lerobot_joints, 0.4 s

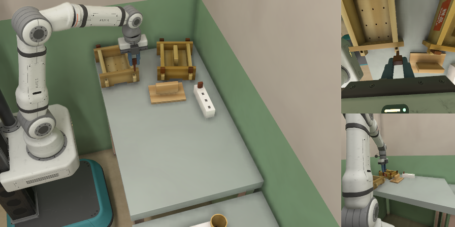R joints -19 8 105 0 67 112, 484 149 139, 1 0 -100, 100 -5 0, 20. Torso joints 292. Base. Camera 250 -961 1152, 22 60 -77, 95 -31 3
{"j1.pos": -19.3, "j2.pos": 8.0, "j3.pos": 105.1, "j4.pos": 0.1, "j5.pos": 66.5, "j6.pos": 112.1, "grip.pos": 18, "t1.pos": 292.2, "forward.pos": 0.0, "left.pos": 0.0, "turn_left.pos": 0.0}

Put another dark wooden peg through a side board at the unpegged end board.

{"j1.pos": -19.7, "j2.pos": 7.8, "j3.pos": 105.8, "j4.pos": 0.3, "j5.pos": 66.2, "j6.pos": 112.4, "grip.pos": 0, "t1.pos": 292.2, "forward.pos": 0.0, "left.pos": 0.0, "turn_left.pos": 0.0}
